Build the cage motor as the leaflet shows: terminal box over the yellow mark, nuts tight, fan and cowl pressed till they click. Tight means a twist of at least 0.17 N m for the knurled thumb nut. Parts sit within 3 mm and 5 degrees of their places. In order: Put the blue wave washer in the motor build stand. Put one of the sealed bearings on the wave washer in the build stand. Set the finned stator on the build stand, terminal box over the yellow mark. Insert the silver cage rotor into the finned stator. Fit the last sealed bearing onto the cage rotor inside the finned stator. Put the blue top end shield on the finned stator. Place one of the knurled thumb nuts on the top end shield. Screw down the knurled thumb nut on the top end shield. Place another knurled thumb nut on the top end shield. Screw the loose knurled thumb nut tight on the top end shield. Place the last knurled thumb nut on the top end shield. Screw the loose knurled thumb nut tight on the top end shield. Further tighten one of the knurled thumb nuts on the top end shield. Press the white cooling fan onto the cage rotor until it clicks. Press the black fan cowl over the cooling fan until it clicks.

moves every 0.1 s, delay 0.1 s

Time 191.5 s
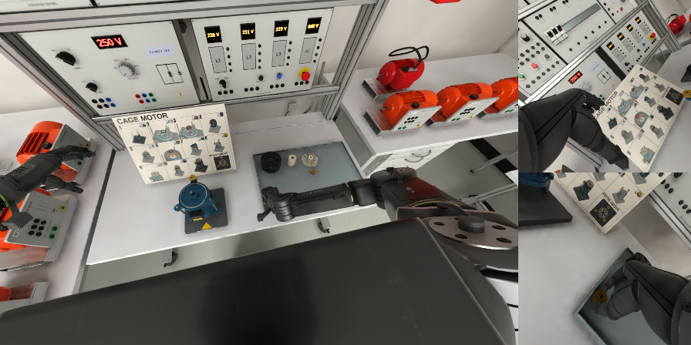C560 R509676316500600500466500594010t513524605i512556605m506537555r492533550l482533545e586600295 L388597306510591541479542412081t513510603i518411604m503410605r489410602l476412586e389592200

Rm500500498r500500498l500501498
R501497500
R501487500
R500473500m500501499r500501499l500501499e506488507
R495456498500499500500e507484511
R489445497500497500500e504481515
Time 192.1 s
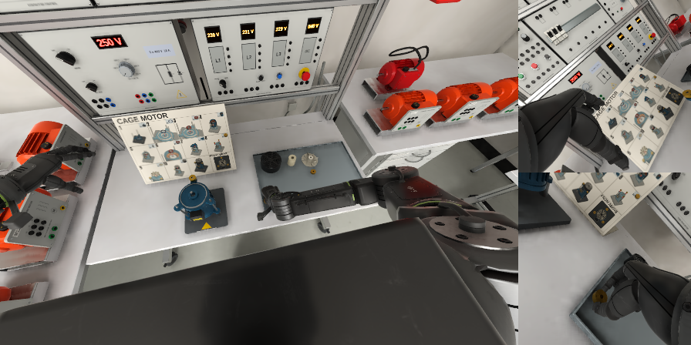C560 R508671316500600500466500594010t512525605i512556605m506537553r492534548l482534543e587597297 L388597306510591541479542412081t513510603i518411604m503410605r489410602l476412586e390592200

R480439494500494500500e496483518
R472439492500492500500r499501499e487486521
R462443490499489500500e476490523
R454448488499487500500e463483533
R449453488499486500500e450469543
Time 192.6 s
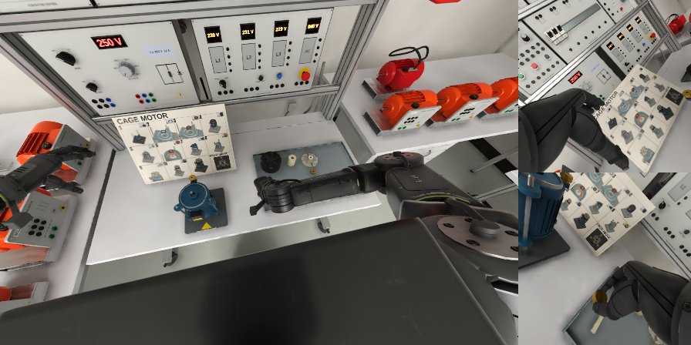C560 R498648314500600500457500590010t512525605i512556605m506538553r491535547l482535543e581592305 L388597306510591541479542412081t513510603i518411604m503410605r489410602l476412586e389592200

R446457486500485500500e442458546
R444461486500484500500e439458539
R442464485500484500500e440467528
R440468484500483500500e441477518
R439470484500483500500e443482511
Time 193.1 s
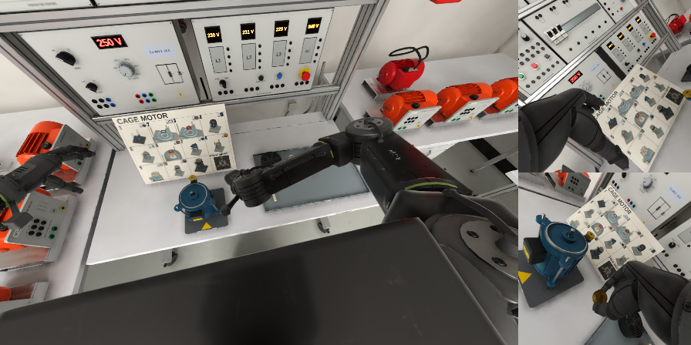C560 R476632309500600500439500579010t512525605i512556605m506538553r491535547l482535543e558578320 L388597306510591541479542412081t513510603i518411604m503410605r489410602l476412586e390592200

R438472484500483501500e443485505
R437475484500482501500e445486501
R435480483500482501500e445488497
R435486483500482501500e445491492
R439497484500483501500e451502487
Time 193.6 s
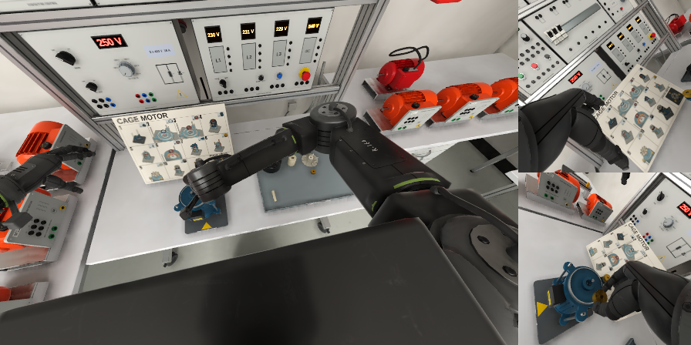C560 R450622302501600500421501562010t512525605i512556605m506538553r491535547l482535543e535572320 L388597306510591541479542412081t513510603i518411604m503410605r489410602l476412586e390592200

R447508486500485501500e460516482
R463520490500489501500e475529480
R478524494e487534481
R491521497
hold
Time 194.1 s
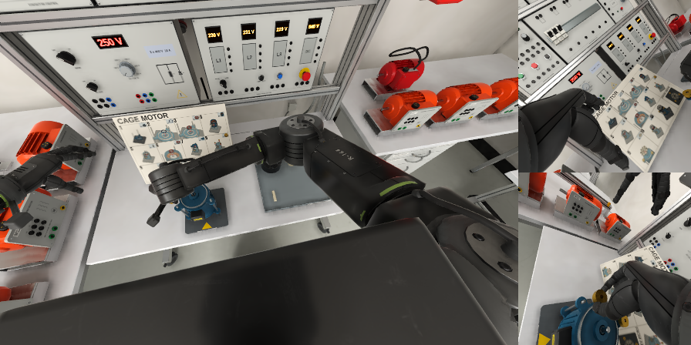C560 R433627298501600500412501548010t512525605i512556605m506538553r491535547l482535543e524581314 L388597306510591541479542412081t513510603i518411604m503410605r489410602l476412586e390592200

hold
R501501500500500501500
hold
hold
hold
